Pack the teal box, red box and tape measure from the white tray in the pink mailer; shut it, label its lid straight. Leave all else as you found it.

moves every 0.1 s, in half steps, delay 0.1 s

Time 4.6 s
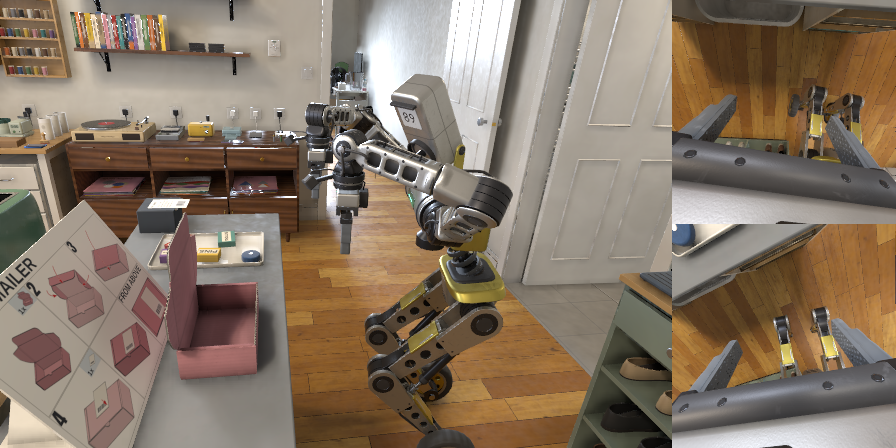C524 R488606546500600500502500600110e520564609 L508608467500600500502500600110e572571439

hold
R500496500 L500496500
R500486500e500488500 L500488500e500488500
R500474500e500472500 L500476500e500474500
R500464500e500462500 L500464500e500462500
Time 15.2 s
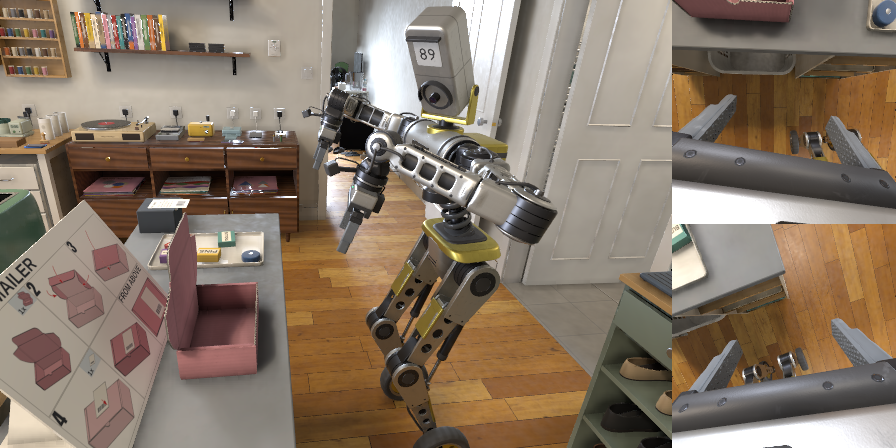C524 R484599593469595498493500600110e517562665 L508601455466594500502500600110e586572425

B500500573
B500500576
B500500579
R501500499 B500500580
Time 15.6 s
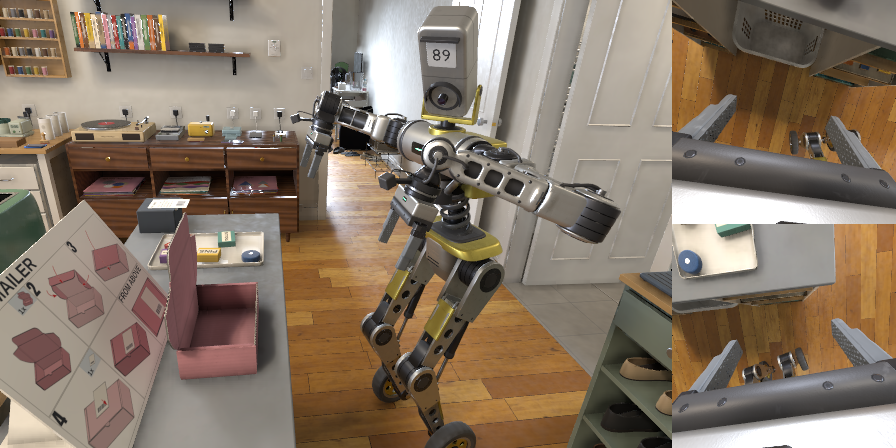C524 R478599568470595491471500596110e494562646 L534601439467594492478500598110e615572428

B500500581
B500500581
B500500581
B500500579
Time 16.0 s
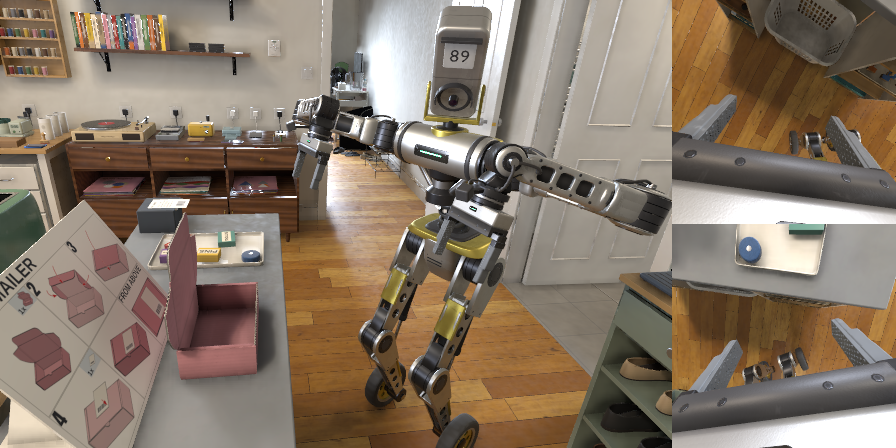C524 R479599540473595484448500585110e475562620 L565601429470594484455500589110e646572439

B500500577
B500500573
B500500569
B500500565
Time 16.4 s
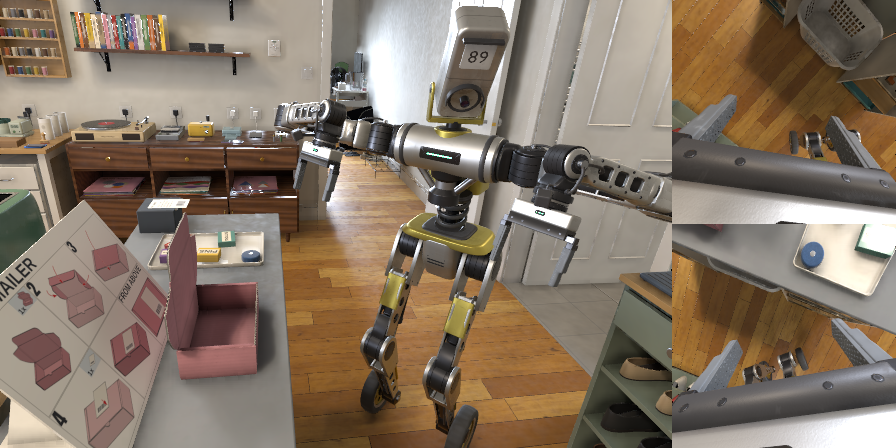C524 R486599515478595478429500571110e463562591 L595601427474594478435500576110e673572456

B500500560
B500500554
B500500547
B500500540
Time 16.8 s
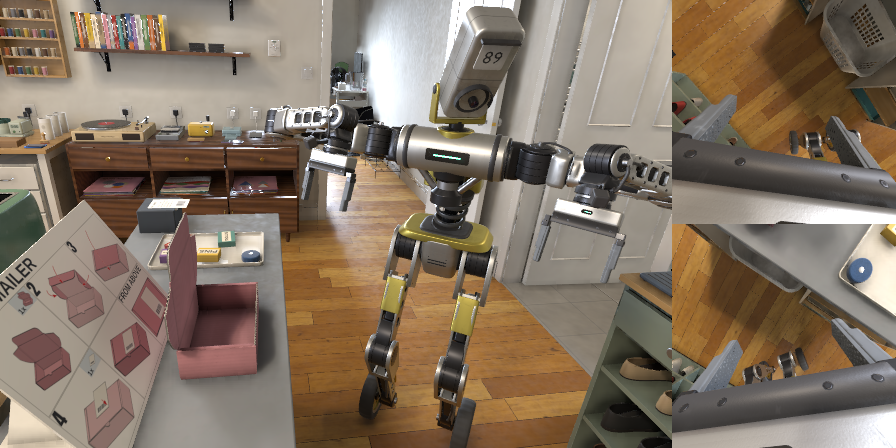C524 R495599498482595475418500557110e459562567 L618601430478594473423500564110e690572473

R499500501 B500500533
L497500500 B500500526
B500500518
R499500501 L497500500500502500500 B500500510
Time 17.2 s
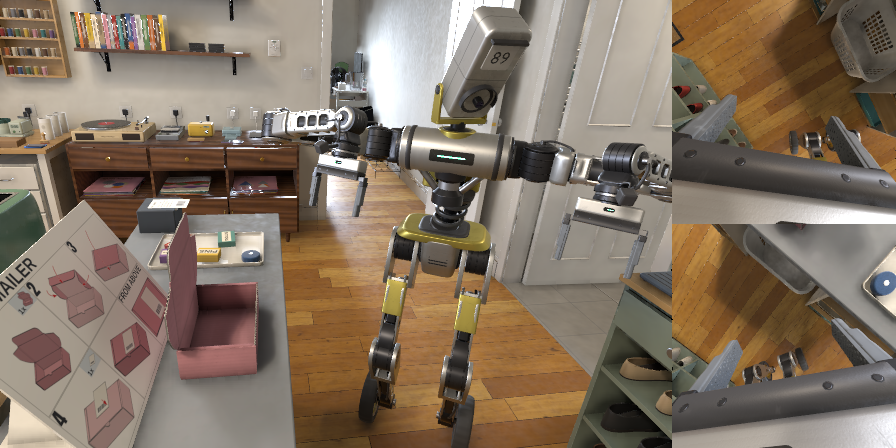C524 R501599489484595473413500549110e459562554 L629601434481594472417500556110e698572484

B502500503
B510500500
R499500499 B521500499
B533500500
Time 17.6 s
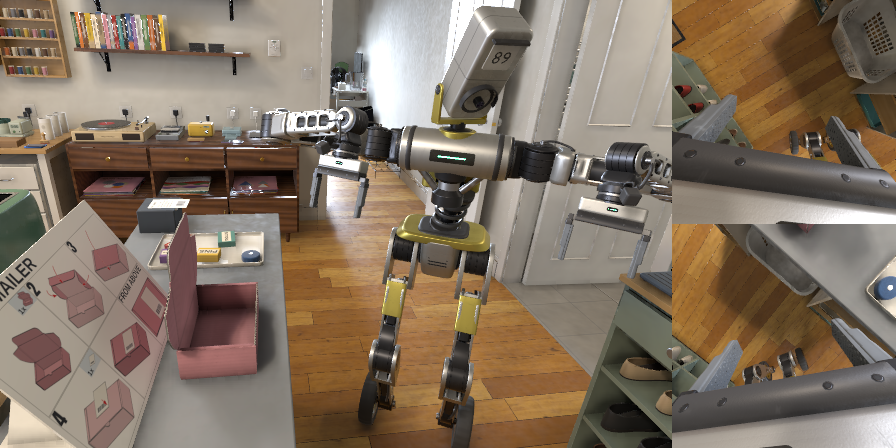C524 R501599487485595473412500548110e458562550 L629601432481594471417500556110e699572484

B544500500
L500502497 B552500500
B558500499
B562500499
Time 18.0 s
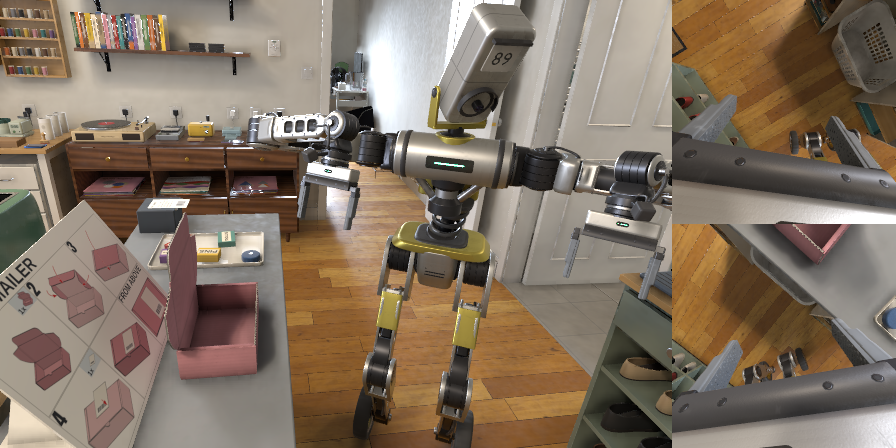C524 R494599467485595473412500548110e452562533 L623601412481594471417500556110e693572467

B564500500
B563500500
B560500500
B555500500
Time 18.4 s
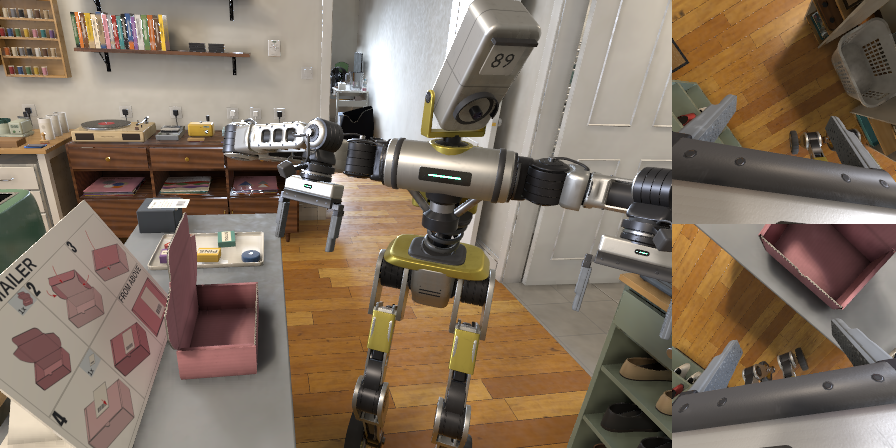C524 R484599437485595473412500548110e441562501 L612602382481594472417500556110e681572434

B549500500
B540500499
B530500499
B518500500
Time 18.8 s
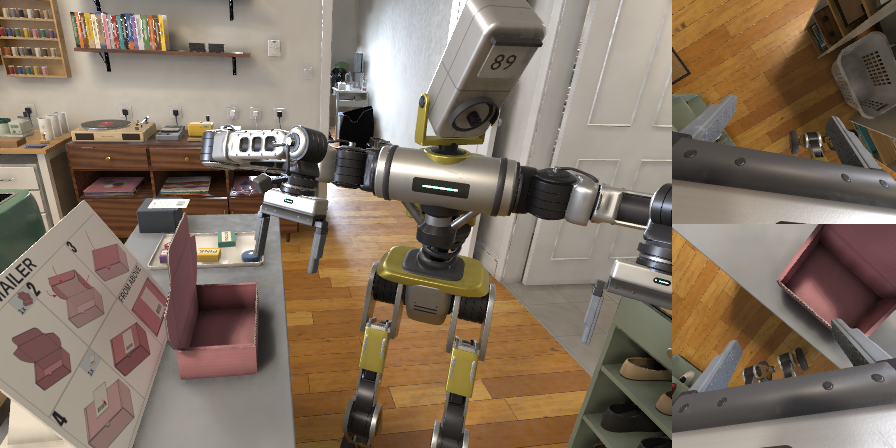C524 R478599421485595473413500549110e436562486 L607602366481594472417500556110e676572419

B507500500
B501500495
B499500485
B500500474
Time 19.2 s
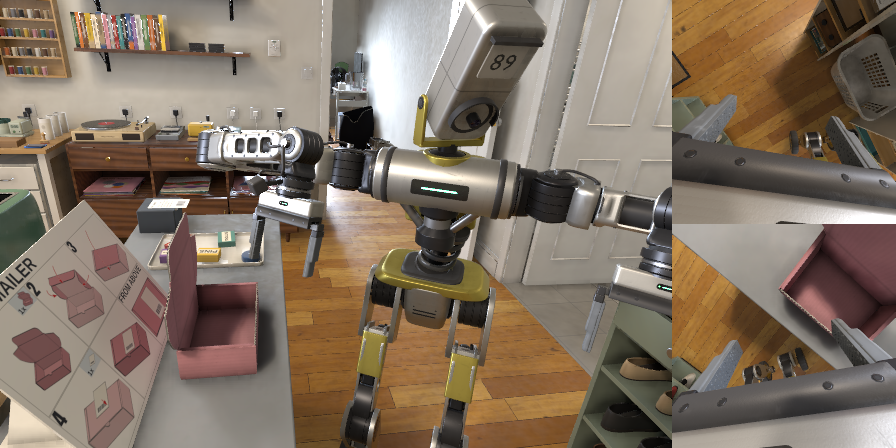C524 R476599419484595473413500549110e434562482 L605601363480594472418500557110e674572414

L497500500 B500500464
R499500501 B501500456
B501500447
L499500499 B500500439
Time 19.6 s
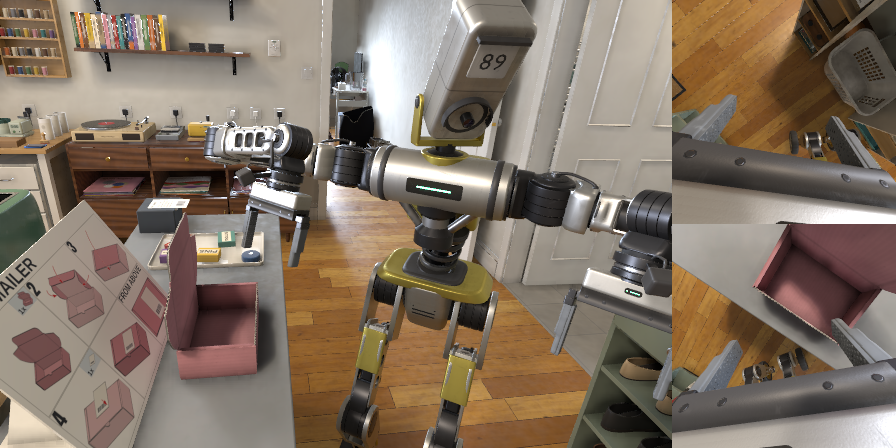C524 R469599430481595475420500559110e435562496 L589601359477594474425500566110e666572403

B500500433
B500500429
B500500425
B500500422
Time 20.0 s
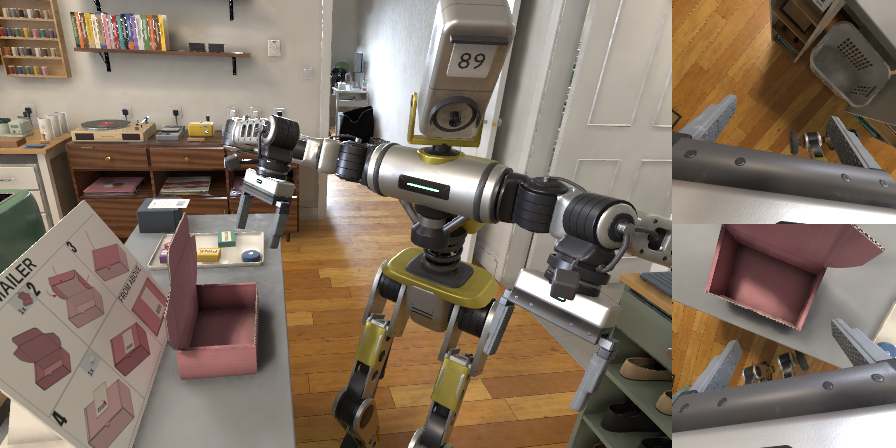C524 R459599452476595480434500575110e439562522 L562602356473594480441500581110e647572384

R500500503 L499500501 B500500421
B500500422
R500500500 L500500500 B500500425
B500500429
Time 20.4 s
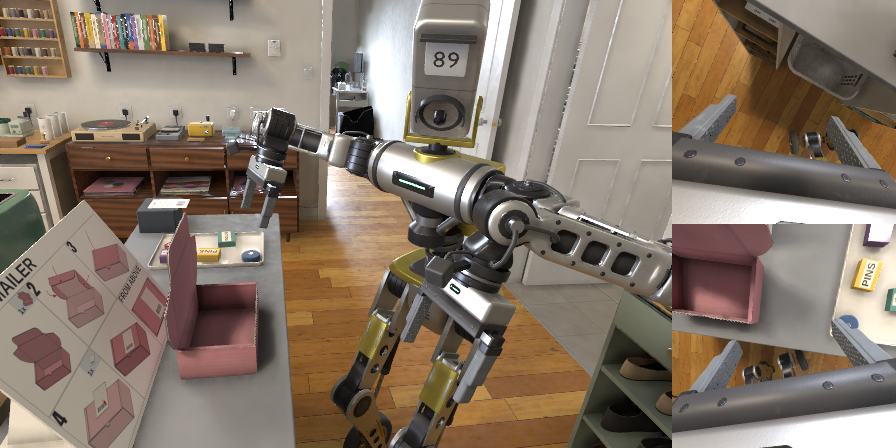C524 R454599478472595486454500589110e452562551 L531602361468594487462500592110e620572367

B500500433
B500500439
B500500446
L501500499 B500500455
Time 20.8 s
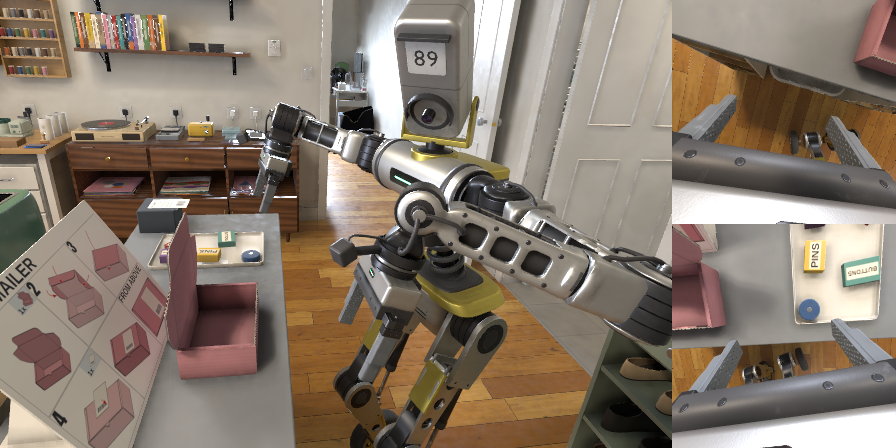C524 R455599500470595492472500596110e468562573 L506602370467594493481500598110e594572358

B500500464
R500500497 B500500474
L503500500 B500500484
hold
